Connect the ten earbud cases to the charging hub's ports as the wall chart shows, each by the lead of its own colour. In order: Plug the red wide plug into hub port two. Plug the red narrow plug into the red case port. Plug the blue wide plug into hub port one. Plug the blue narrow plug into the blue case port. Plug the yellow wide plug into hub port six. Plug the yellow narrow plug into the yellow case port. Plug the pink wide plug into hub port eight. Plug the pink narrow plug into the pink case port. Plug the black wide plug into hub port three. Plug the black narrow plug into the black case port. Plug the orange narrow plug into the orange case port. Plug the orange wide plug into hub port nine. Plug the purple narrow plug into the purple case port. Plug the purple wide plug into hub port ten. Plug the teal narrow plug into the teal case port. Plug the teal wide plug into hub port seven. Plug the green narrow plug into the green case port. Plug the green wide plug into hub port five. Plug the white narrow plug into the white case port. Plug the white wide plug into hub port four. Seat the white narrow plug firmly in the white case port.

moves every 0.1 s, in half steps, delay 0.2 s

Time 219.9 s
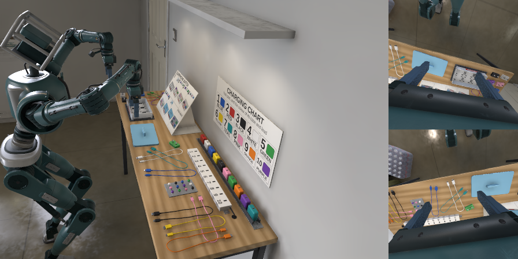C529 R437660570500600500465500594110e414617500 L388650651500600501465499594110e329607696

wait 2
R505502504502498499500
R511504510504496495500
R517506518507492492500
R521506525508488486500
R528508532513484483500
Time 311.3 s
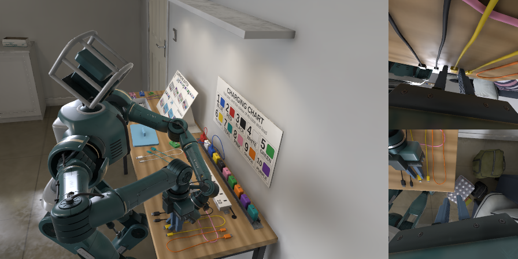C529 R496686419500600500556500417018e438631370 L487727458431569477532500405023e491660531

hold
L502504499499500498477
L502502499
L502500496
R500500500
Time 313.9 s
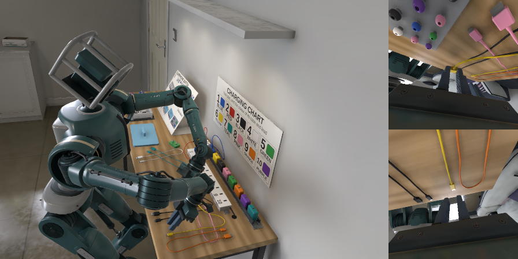C529 R490720448442580483529501404018e482639405 L493717489453577456567500426016e493639574

R503528498494504517500
R502526499498502508500
R500522500
R500516500
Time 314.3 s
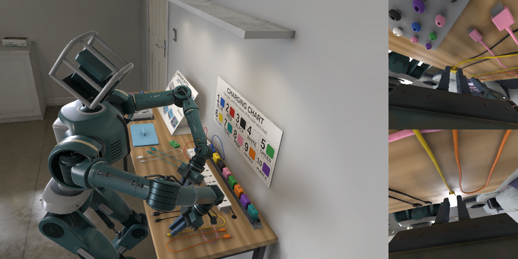C529 R491725447431570482525500403018e485647412 L493717489453577456567500426016e493639574

R500510500
hold
hold
R500502500500500500482
hold
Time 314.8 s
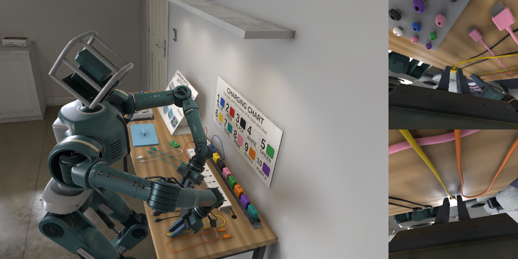C529 R491727447430569482525500403018e485648412 L493717489453577456567500426016e493639574

R501500502
hold
R500500500
hold
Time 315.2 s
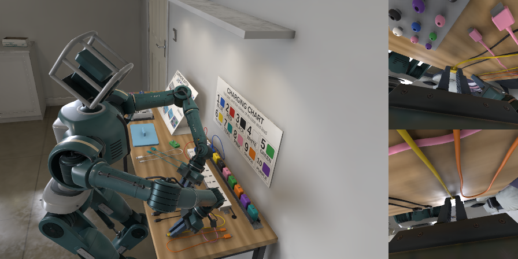C529 R491727447430569482526500403011e485648412 L493717489453576456567500426016e493639574

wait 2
L495470499
L486436496
L480404493
R500496500 L475386494502504499500
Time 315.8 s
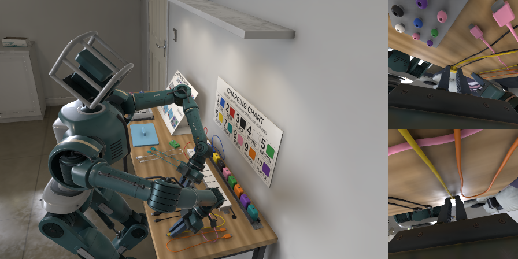C529 R491727447430569482525500403011e485648412 L492711489453577456568500426016e492635575

R497468499 L474378495508512493500
R496432498e491452484 L473380497513522486500
R492398498 L472382500517532478500
R485378495500500500500 L474384503518540471500
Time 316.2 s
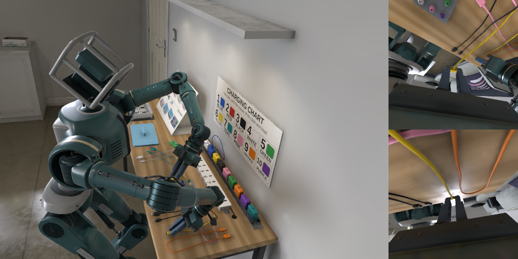C529 R490720447431570482526500403011e484643410 L487687488454581464562500421016e487618575

R480370493502496492500 L478390510519544466500
R477370493504494486500 L481404518517546462500
R473372493505492481500e445420458 L488430528514548460500
R473374493507490477500e437422460 L497454539511548459500
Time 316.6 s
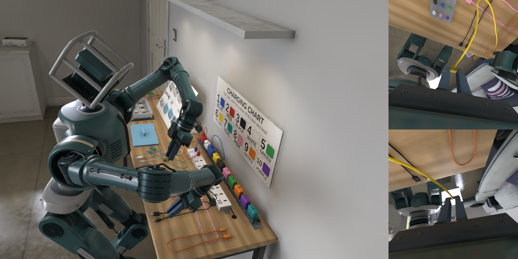C529 R487694446435574482528500404011e477627402 L483664490468594487535499406016e478601568

R480376493511486471500e432428463 L510476552508548458500e458464527
R494378497512484465500 L519488565504548456500
R530400508519482457500 L532498579500548456500
R569430520523480452500 L541502587496548458500
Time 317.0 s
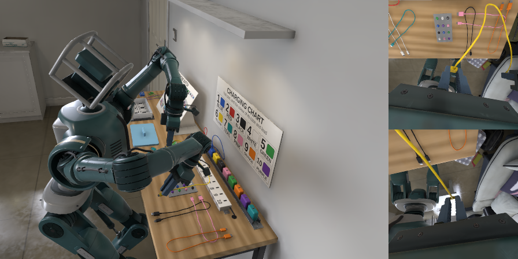C529 R482668445455587483537500407011e463612394 L484658501497600499500499400016e470593574

R606478531522480455500 L553506599493546460500
R625518536520484463500e529508522 L556508604492540463500
R633544538515488470500e545518534 L552508597493530472500
R631550537514490476500e548524539 L544508579494520482500
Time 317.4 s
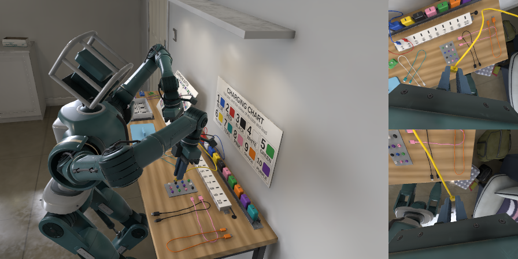C529 R501661450485599493549501413011e463610395 L494658520524597491467500406016e462600598

R614550533511492482500 L526506545497510490500
R591544525507494489500 L510502517
R552528514503498494500
R521512504
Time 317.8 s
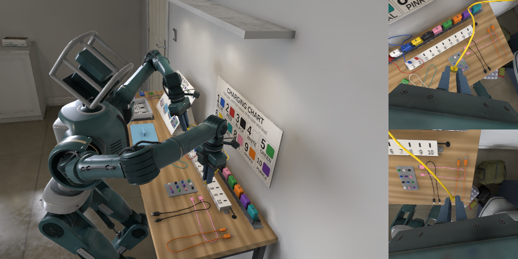C529 R525670457498600500554501416011e473616404 L500660531531594485458500409016e457608610

hold
hold
hold
hold
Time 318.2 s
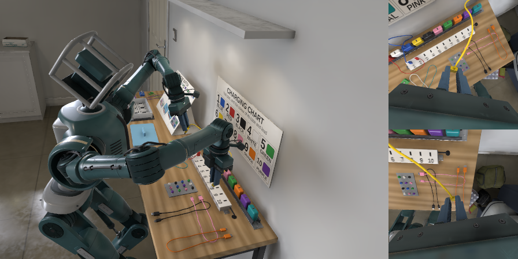C529 R527671457500600500554500416011e474616405 L500660531531594486458500409016e457608610

R498502501
hold
hold
hold
hold
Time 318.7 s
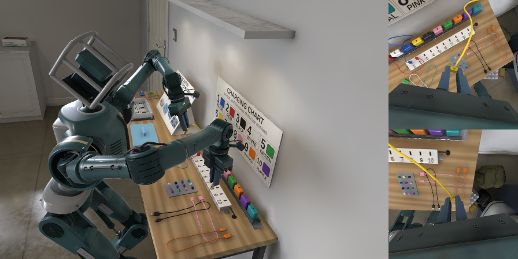C529 R527671457500600500554500416011e474616405 L500660531531594486458500409016e457608610

B500500504
B500500517
R501500502 B500499534
B500499550
B500498562
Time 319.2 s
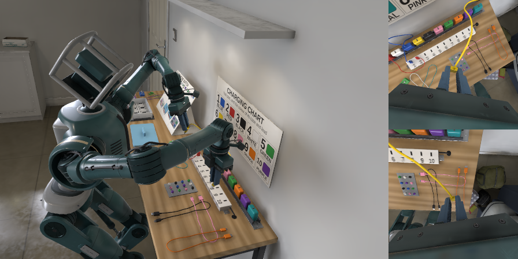C529 R528671461500600500557500418011e478617408 L499660534532594487461500408016e452608612

B501498568
B501498568
R500500500502500499500 B501499562
B500499551
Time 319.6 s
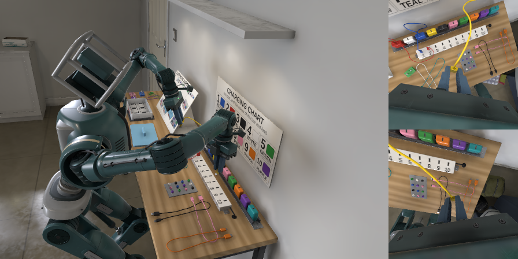C529 R533671484500600500571500429011e494616423 L491660550534594492478500402016e430608618

B500499535
B500499517
hold
L502500499
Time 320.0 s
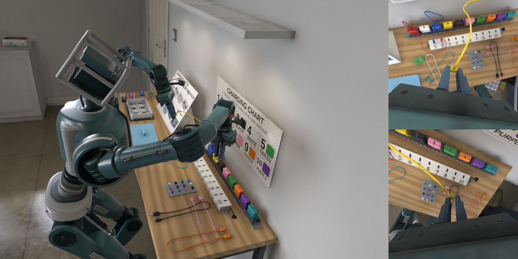C529 R534671501500600500579500439011e502617433 L484660561535594497491500400016e417608620

hold
R500500500
hold
hold
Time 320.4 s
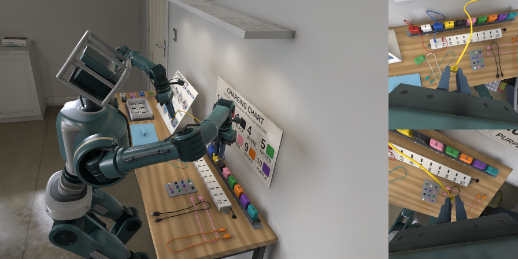C529 R535671501500600501579500439011e502617433 L484660561534594497491500400016e417608620

R499512478505496497500 L514524485499504498500
R499526450509492492500 L531550470500512496500
R500540424518486487500 L547576454500524493500
R498546413524480486500 L558588448497536488500
R498550409528476484500 L563596445494548482500e565542492
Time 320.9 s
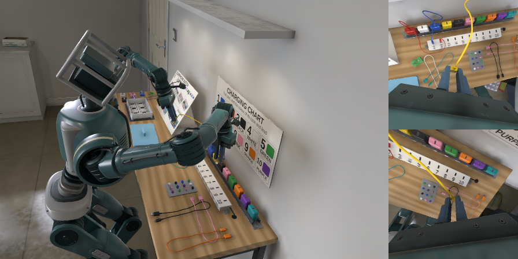C529 R534675494504600505582500442011e500620419 L488666557536593495486500401016e425610618

R497548411528478484500 L563598445493554481500
R496542421523482489500 L562594448491560480500
R499534438517488493500 L562592452487562482500
R499518466 L562584459484562481500
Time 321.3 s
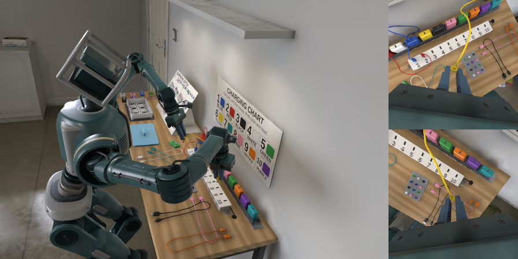C529 R534685475513596526590500456011e488633394 L501686545541589478453500412016e438621617

R500506488 L558576464485560483500
L553564476485556486500e530602499
L549552488484554488500e519622501
R500500500e497494499 L540546497485546490500e507618496
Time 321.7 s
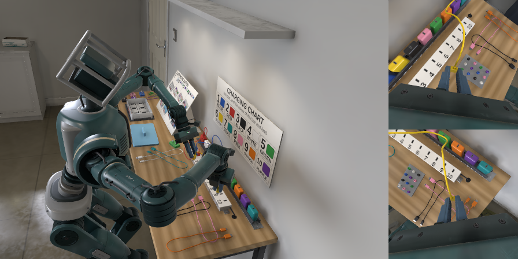C529 R534688469514594531591500459011e484636390 L513703536535581452420500441016e447639616

L531546501487534494500e509588488
L521540500493522495500
L509526499
L503510501499502498500
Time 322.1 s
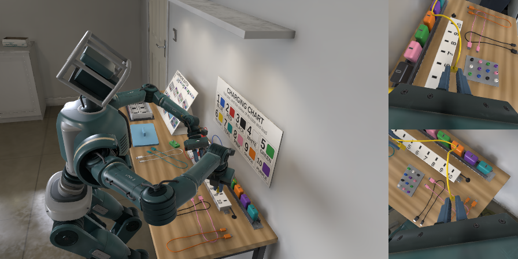C529 R534688469514594531591500459011e484635390 L520713535522573436406499467016e450659614

hold
hold
hold
hold
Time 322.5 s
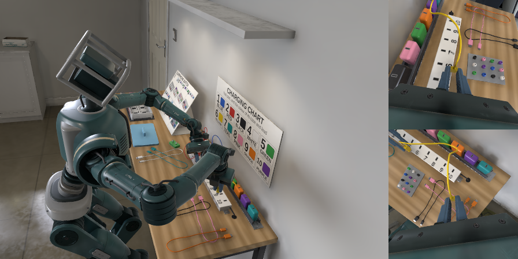C529 R534688469514594531591500459011e484635390 L521715535521573435405500469016e450660614

hold
R502498499
hold
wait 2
L520500498
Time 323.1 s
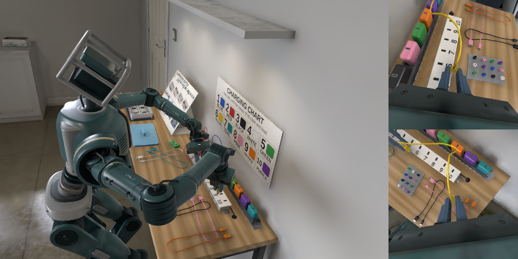C529 R534688469514594531591500459011e484635390 L521715535521573435405500469016e450660614

L538500494501502502500
L546502492
L544504493503500501500
L529508497
